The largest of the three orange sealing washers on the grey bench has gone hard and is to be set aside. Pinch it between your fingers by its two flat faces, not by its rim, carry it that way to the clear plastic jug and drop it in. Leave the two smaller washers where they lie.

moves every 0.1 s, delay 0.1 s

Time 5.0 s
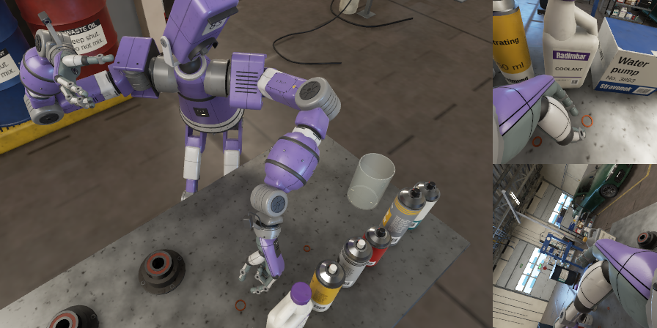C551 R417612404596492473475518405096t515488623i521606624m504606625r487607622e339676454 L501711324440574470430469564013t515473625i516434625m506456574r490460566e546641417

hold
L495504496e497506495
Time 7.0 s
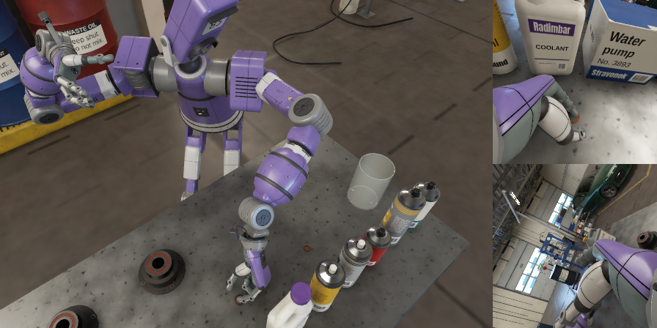C551 R417612404596492473475518405096t515488623i521606624m504606625r487607622e339676454 L493720322440574471431469565013t515473625i515436625m506456574r490460566e543650411

L504505524501502499500i498492501
L505505524502502499500
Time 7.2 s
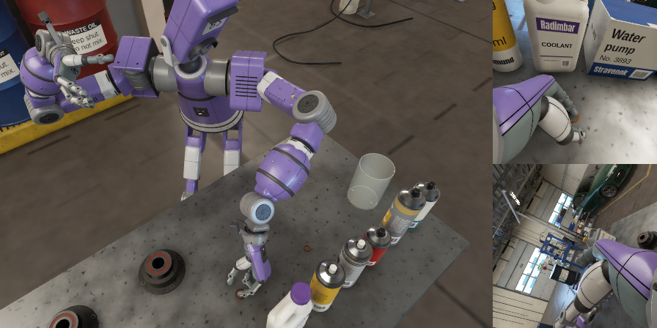C551 R417612404596492473475518405096t515488623i521606624m504606625r487607622e339676454 L494720327440575472431470566013t515473625i515434625m506456574r490460566e546648413

L506505524502503500500
L507505524502503500500
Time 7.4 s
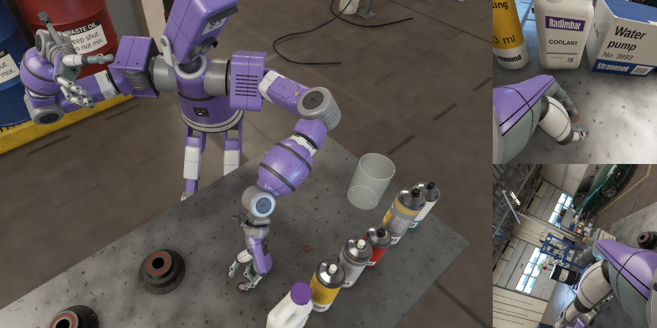C551 R417612404596492473475518405096t515488623i521606624m504606625r487607622e339676454 L495720331440575472432470567013t515473625i515434625m506456574r490460566e549648416

L507505524502502499500i498493500
L507505524502502499500
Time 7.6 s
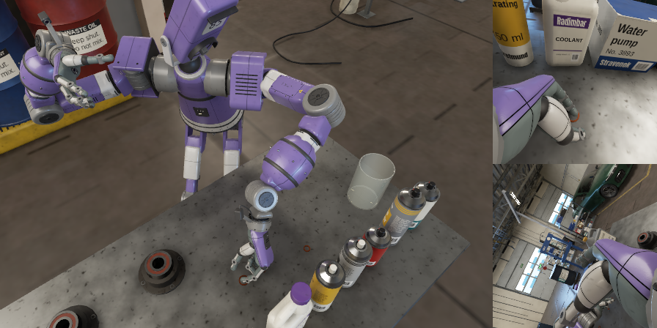C551 R417612404596492473475518405096t515488623i521606624m504606625r487607622e339676454 L496720336439575474434470568014t515473625i515434626m506456574r490460566e553647419

L508505523
L509505523501502499500
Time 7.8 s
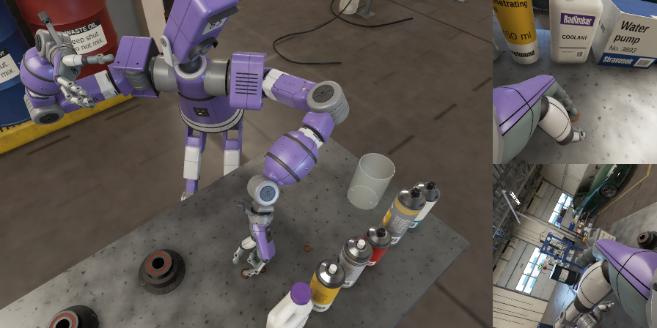C551 R417612404596492473475518405096t515488623i521606624m504606625r487607622e339676454 L497720341439576475434470569014t515473625i515433625m506456574r490460566e556647422

L510505523501502499500i498494501
L510505523502502500500
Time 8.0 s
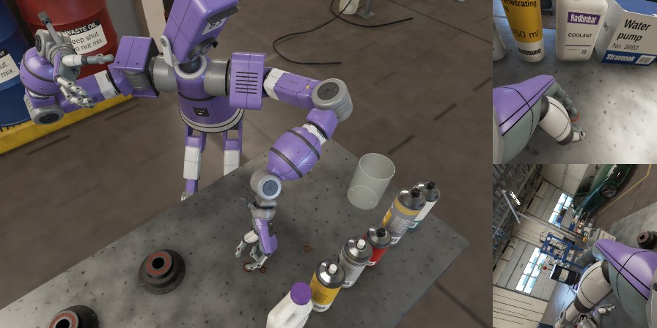C551 R417612404596492473475518405096t515488623i521606624m504606625r487607622e339676454 L499720345440576476435471570014t515473625i515433625m506456574r490460566e559648425

L510505523502502500500
L510505523502502499500
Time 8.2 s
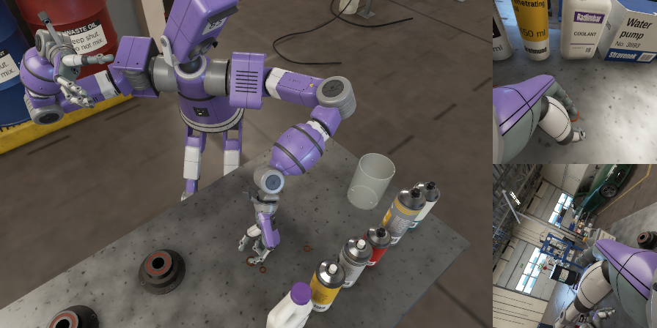C551 R417612404596492473475518405096t515488623i521606624m504606625r487607622e339676454 L501720350439576476436471571014t515473625i515432625m506456574r490460566e563649429

L511505523502502499500
L511505522502502499500
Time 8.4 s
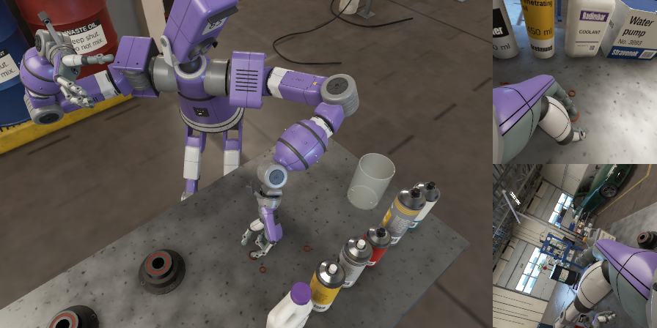C551 R417612404596492473475518405096t515488623i521606624m504606625r487607622e339676454 L503720354440576478437471572014t515473625i515432625m506456574r490460566e566650432

L513505522502502499500i497495502
L513505521
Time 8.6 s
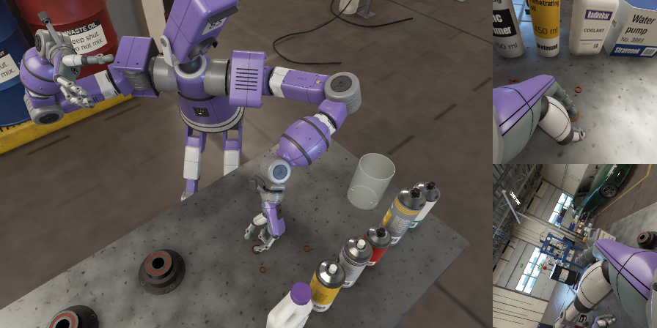C551 R417612404596492473475518405096t515488623i521606624m504606625r487607622e339676454 L505720359440577479438471573014t515473625i515433625m506456574r490460566e569651437

L513505522502502500500
L513506522i498494501
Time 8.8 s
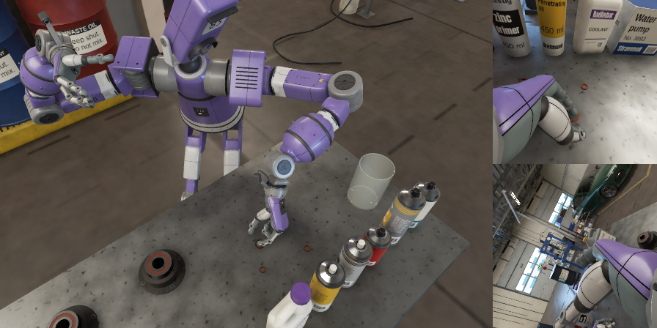C551 R417612404596492473475518405096t515488623i521606624m504606625r487607622e339676454 L508720363440577479438472574013t515473625i515434626m506457574r490460566e573653441

L513506521502502499500
L513506521502502499500
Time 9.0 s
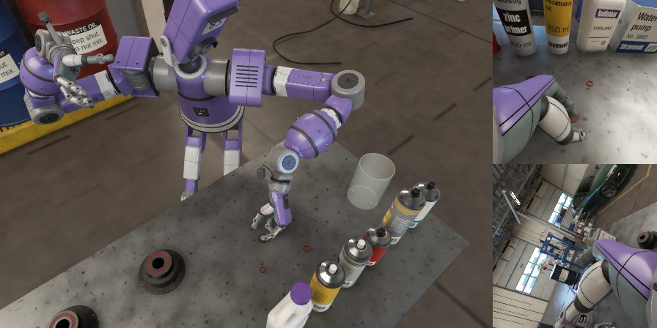C551 R417612404596492473475518405096t515488623i521606624m504606625r487607622e339676454 L510720367440577480439472574013t515473625i515434626m506457574r490460566e576657447

L513506521i498493501
L513506522502501500500i498492501
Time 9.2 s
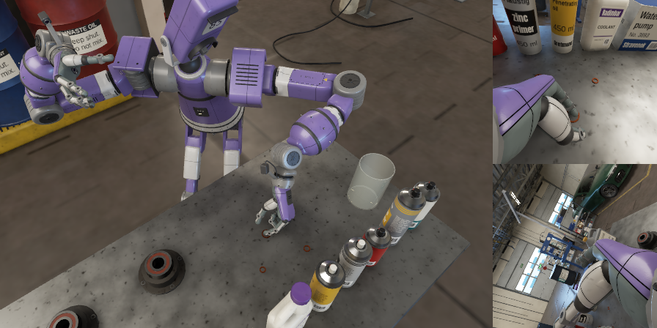C551 R417612404596492473475518405096t515488623i521606624m504606625r487607622e339676454 L513720371440578481440472575013t515473625i515435626m506457574r490460566e578661452

L513506522502502500500
L514506521502502500500
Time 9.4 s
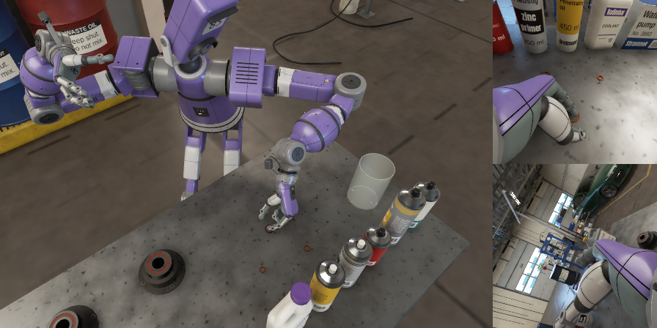C551 R417612404596492473475518405096t515488623i521606624m504606625r487607622e339676454 L516720375440578482441472576013t515474625i515435626m506457574r490460566e580667458

L514506520502502499500i497491500
L514505520
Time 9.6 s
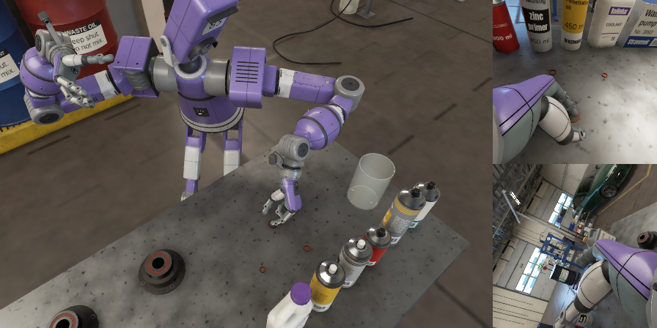C551 R417612404596492473475518405096t515488623i521606624m504606625r487607622e339676454 L519720379440578482442472576013t515474625i515435626m506457574r490460566e581675465

L514505520502502500500e497524527
L514505520502502500500e496521527
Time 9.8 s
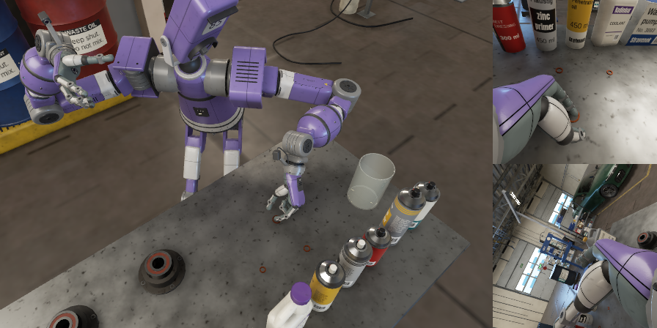C551 R417612404596492473475518405096t515488623i521606624m504606625r487607622e339676454 L522720383440578483442473577013t515474625i515434625m506456574r490460566e581682471

L514505519
L515505519502501499500i497492501
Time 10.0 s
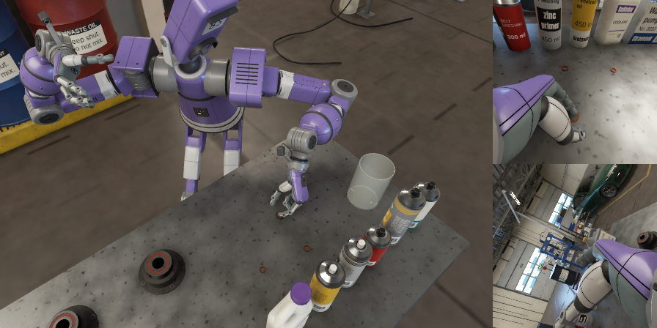C551 R417612404596492473475518405096t515488623i521606624m504606625r487607622e339676454 L525720387440578484444473578014t515474625i515433625m506456574r490460566e581686477

L515505520502502499500
L515505519
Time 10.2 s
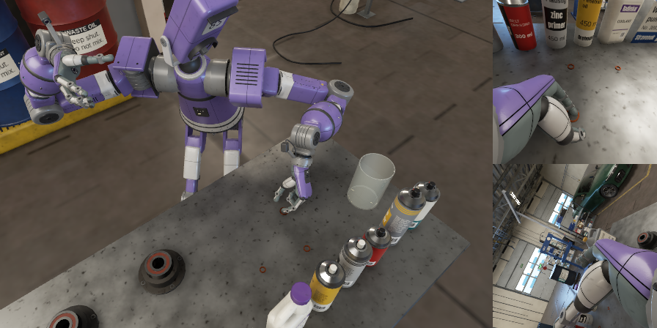C551 R417612404596492473475518405096t515488623i521606624m504606625r487607622e339676454 L528720390440579485444473578014t515474625i515433625m506456574r490460566e579690482

L515506519502502500500
L515505519
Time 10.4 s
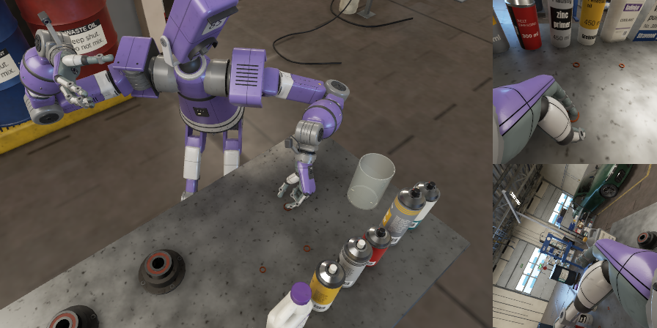C551 R417612404596492473475518405096t515488623i521606624m504606625r487607622e339676454 L531720394441579485445473579014t515474625i515434625m506456574r490460566e578694487

L515505519502502500500i497491502
L515505518
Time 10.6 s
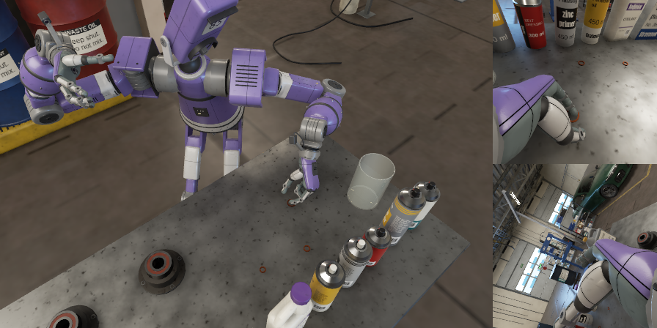C551 R417612404596492473475518405096t515488623i521606624m504606625r487607622e339676454 L534720398441579486445473579014t515474625i515434625m506456574r490460566e576696492

L516505518502501500500
L516506519502501500500
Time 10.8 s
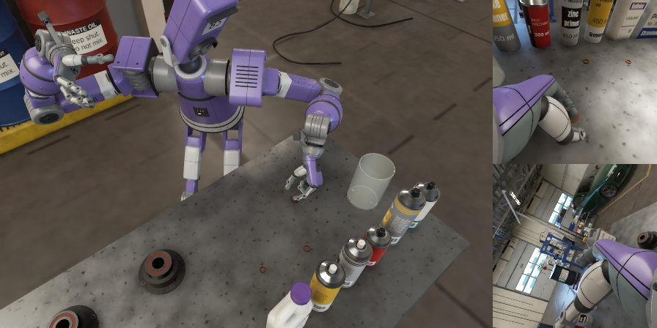C551 R417612404596492473475518405096t515488623i521606624m504606625r487607622e339676454 L537720401441579487446473580014t515474625i515434625m506457574r490460566e574698497

L516506519502502500500i498491501
L516506518
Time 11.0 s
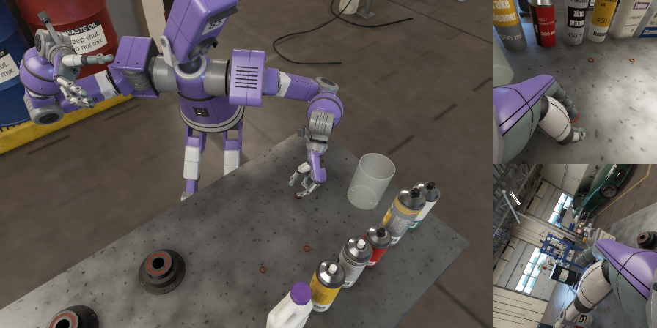C551 R417612404596492473475518405096t515488623i521606624m504606625r487607622e339676454 L541720405441580487447473580013t515474625i515434625m506457574r490460566e572700501

L516506518502501500500
L516506517502501500500i497490501
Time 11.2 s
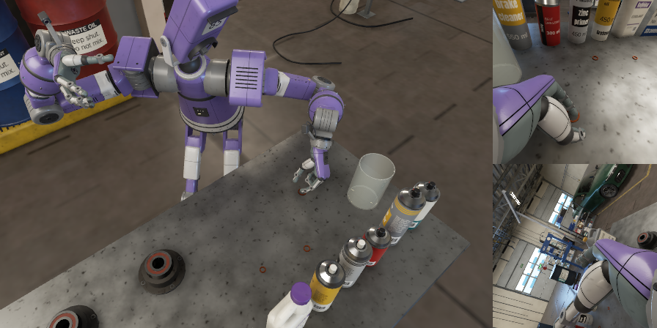C551 R417612404596492473475518405096t515488623i521606624m504606625r487607622e339676454 L544720409441580488448473581013t515474625i515434625m506457574r490460566e569701505

L516506518502502500500
L516505518
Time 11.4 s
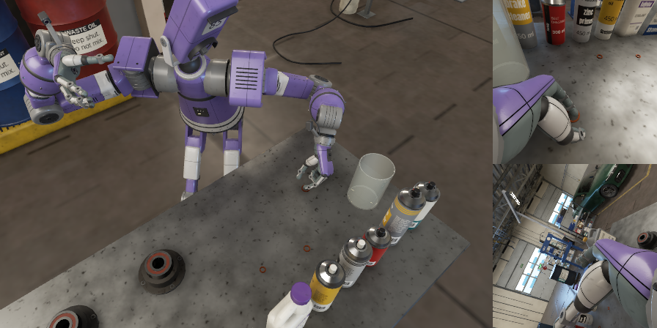C551 R417612404596492473475518405096t515488623i521606624m504606625r487607622e339676454 L548720412441580488448473581013t515474625i515434625m506457574r490460566e567702508

L517505517502501499500i497489502
L517506517502501499500
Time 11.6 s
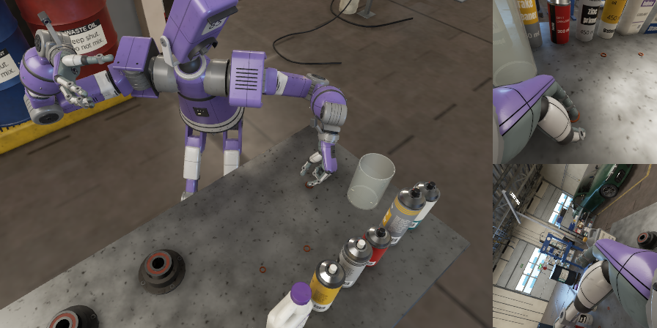C551 R417612404596492473475518405096t515488623i521606624m504606625r487607622e339676454 L551720416441580489449473582013t515474625i515434625m506457574r490460566e566702511

L517506517502502500500i497489501
L517506518
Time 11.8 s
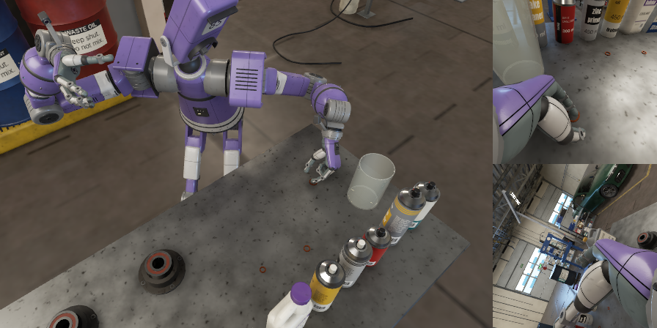C551 R417612404596492473475518405096t515488623i521606624m504606625r487607622e339676454 L555720419442581490449474582013t515474625i515434626m506457574r490460566e564703514

L517506518502501500500
L517506517502501500500i496489501
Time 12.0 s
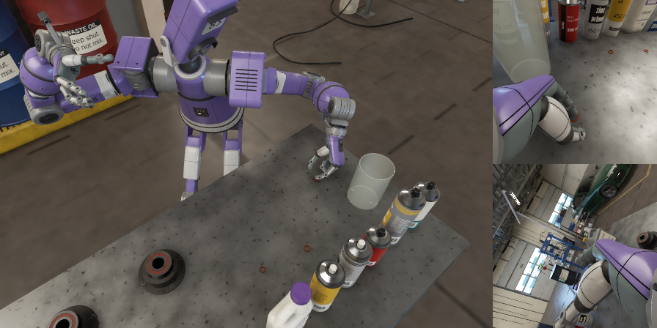C551 R417612404596492473475518405096t515488623i521606624m504606625r487607622e339676454 L558720422442581490450474583014t515474625i515434625m506457574r490460566e562703516

L517506517502501500500
L517506517502501500500
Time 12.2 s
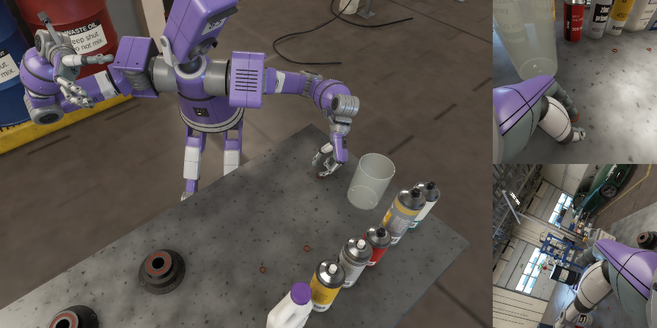C551 R417612404596492473475518405096t515488623i521606624m504606625r487607622e339676454 L562720426442581491451474583014t515474625i515433625m506456574r490460566e561703518

L517506517502502500500
L517506517
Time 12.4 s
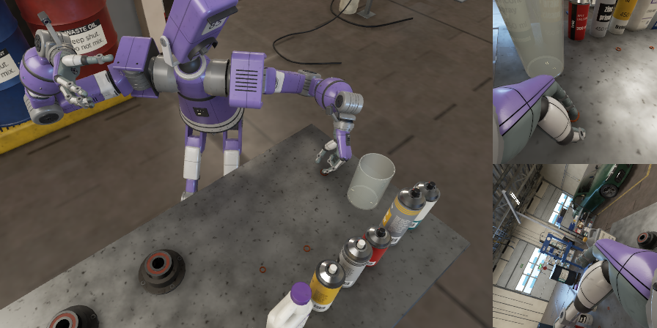C551 R417612404596492473475518405096t515488623i521606624m504606625r487607622e339676454 L565720429442581491451474583014t515474625i515433625m506456574r490460566e560703520

L517506516502501500500
L517506517502501500500
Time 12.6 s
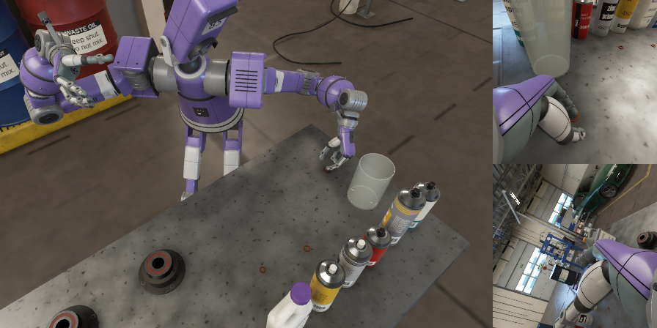C551 R417612404596492473475518405096t515488623i521606624m504606625r487607622e339676454 L569720432442581492452474584014t515474625i515433625m506456574r490460566e559703521

L518506517502501500500
L518506517502501500500
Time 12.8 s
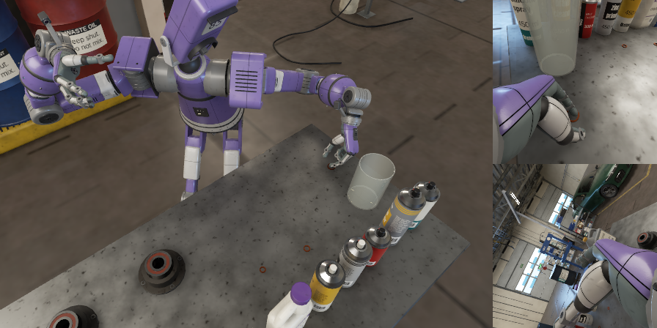C551 R417612404596492473475518405096t515488623i521606624m504606625r487607622e339676454 L572720435442581493453474584014t515474625i515433625m506456574r490460566e559702522

L518506516502501500500
L518506516502501500500
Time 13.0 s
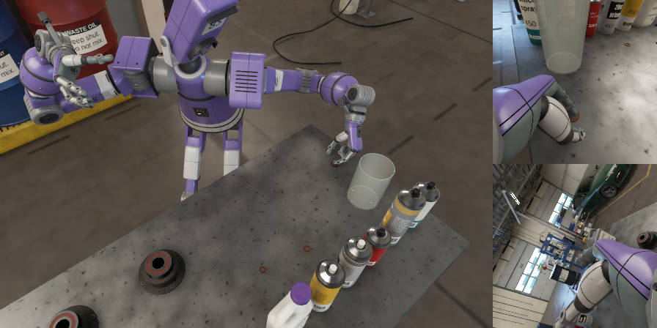C551 R417612404596492473475518405096t515488623i521606624m504606625r487607622e339676454 L576720439442581493453474585014t515474625i515433625m506456574r490460566e558702522

L518506517502501500500
L517506517502501500500
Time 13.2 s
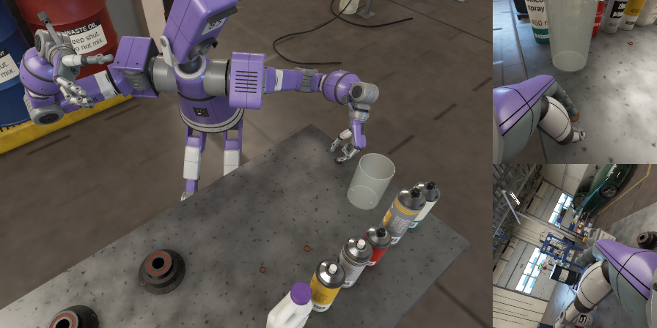C551 R417612404596492473475518405096t515488623i521606624m504606625r487607622e339676454 L580720442443582494454474585014t515474625i515433625m506456574r490460566e558701523

L517506516
L516506515
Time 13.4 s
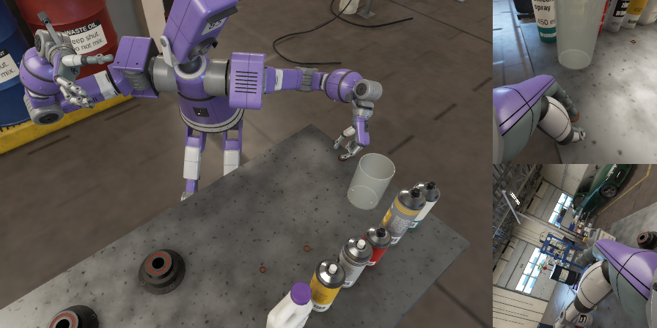C551 R417612404596492473475518405096t515488623i521606624m504606625r487607622e339676454 L583720445443582494454474585014t515474625i515433625m506456574r490460566e558700523

L513505512
L509504509
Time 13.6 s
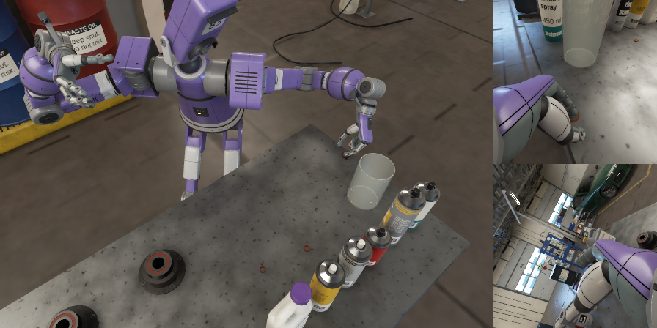C551 R417612404596492473475518405096t515488623i521606624m504606625r487607622e339676454 L587720448443582495455474585014t515474625i515433625m506456574r490460566e559700524

L505504505
hold
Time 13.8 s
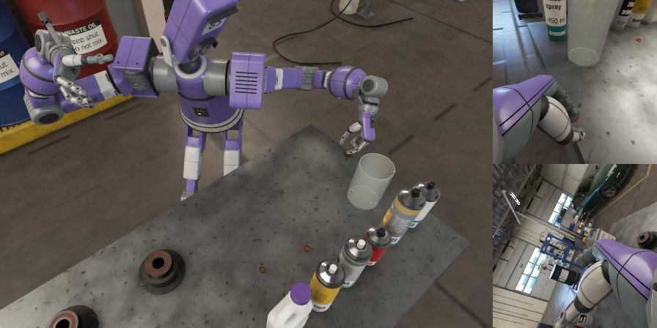C551 R417612404596492473475518405096t515488623i521606624m504606625r487607622e339676454 L589719450443582495455474585014t515474625i515433625m506456574r490460566e559699524

L500505501
hold
hold
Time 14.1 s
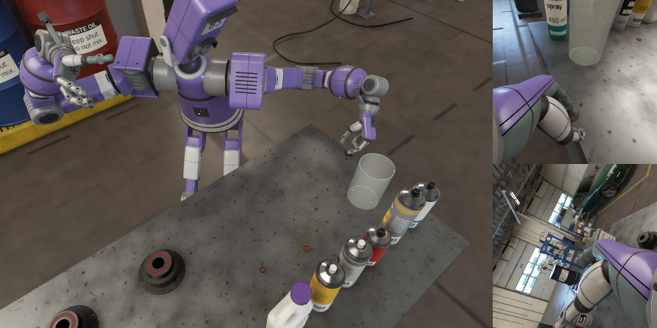C551 R417612404596492473475518405096t515488623i521606624m504606625r487607622e339676454 L589719450443582495455474585014t515474625i515432626m506456574r490460566e559699524

L502505502i497491501
L503505503
L504505504
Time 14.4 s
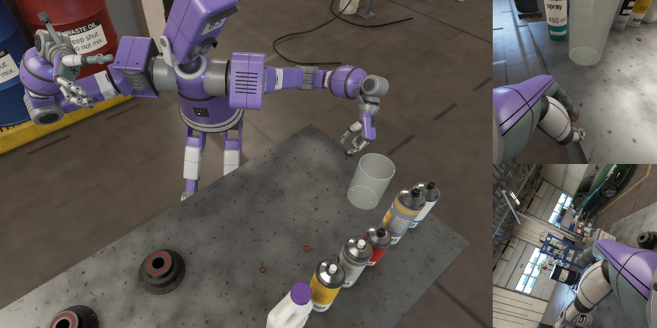C551 R417612404596492473475518405096t515488623i521606624m504606625r487607622e339676454 L590719450443582495455474585014t515474625i515432626m506456574r490460566e559699524

L504504504i498492501
L502498502
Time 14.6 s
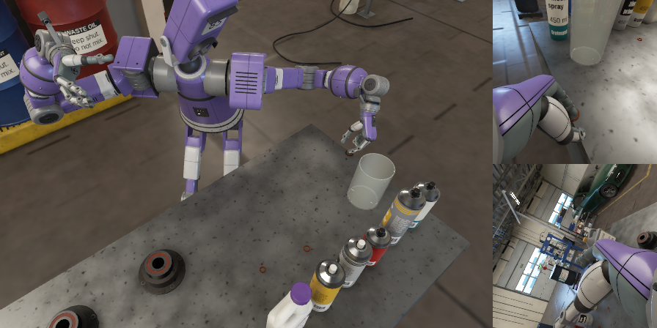C551 R417612404596492473475518405096t515488623i521606624m504606625r487607622e339676454 L590719451443582495455474585014t515473625i515432626m506456574r490460566e559699524

L501493501
L501492500503496504500
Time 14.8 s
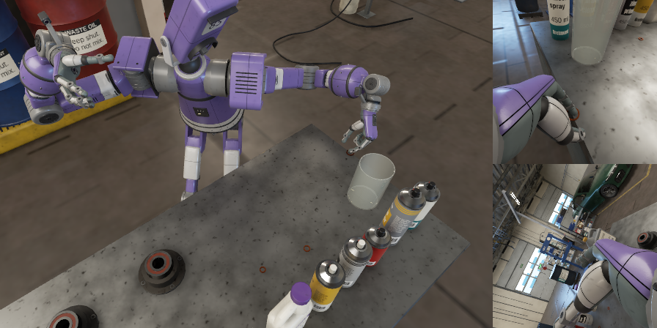C551 R417612404596492473475518405096t515488623i521606624m504606625r487607622e339676454 L591719451443582495455473585016t515473625i514429626m506456574r490460566e559698524

L501495501505491507500i501505499
L503497501507487509500i501508499
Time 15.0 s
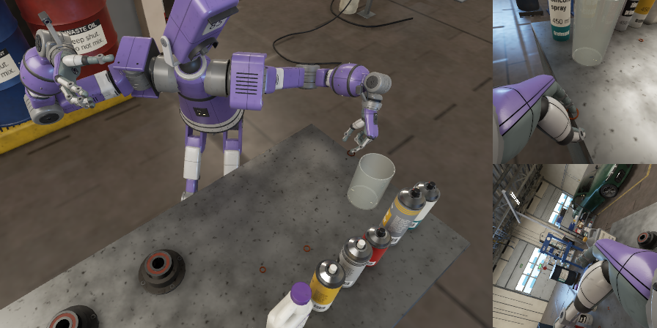C551 R417612404596492473475518405096t515488623i521606624m504606625r487607622e339676454 L591717451441581495453471584018t515473625i513425627m506456574r490460566e560697523

L504498502507486510500
L505498502507486510500
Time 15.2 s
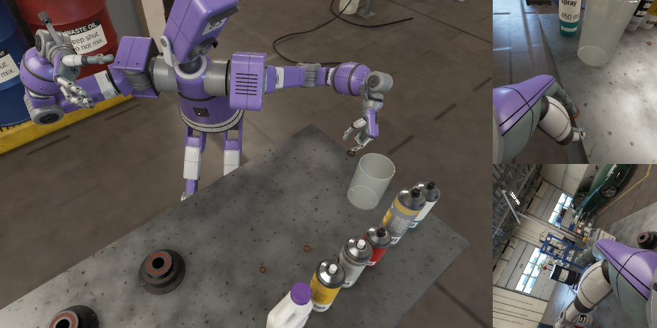C551 R417612404596492473475518405096t515488623i521606624m504606625r487607622e339676454 L592716452437577494448463577016t515473625i514429626m506457574r490460566e561695523

L505498502508486510500i500502500
L505499502508486511500
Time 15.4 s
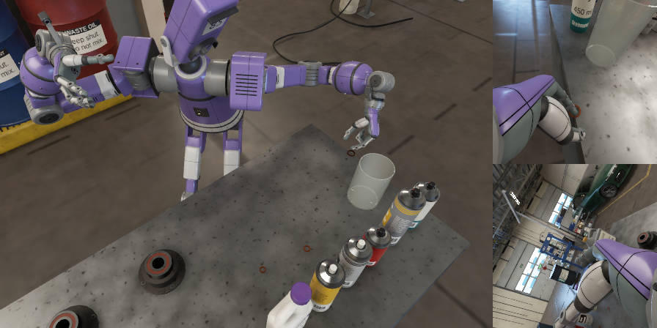C551 R417612404596492473475518405096t515488623i521606624m504606625r487607622e339676454 L592716452432572491443456570014t515473625i515432626m506457574r490460566e562694523

L505500502508486511500
L505501502508486510500
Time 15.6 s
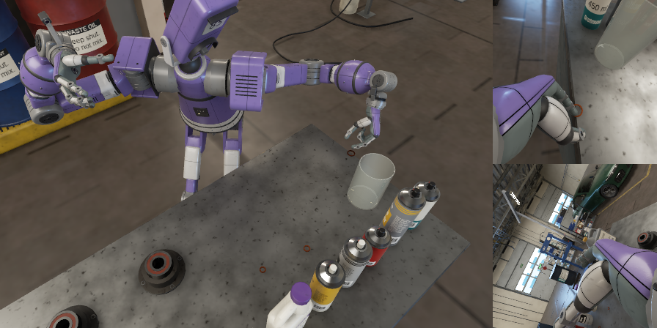C551 R417612404596492473475518405096t515488623i521606624m504606625r487607622e339676454 L593715452427567487440447560014t515473625i515432626m506457574r490460566e563692523

L505501502508486510500
L505502502508486510500e504489500
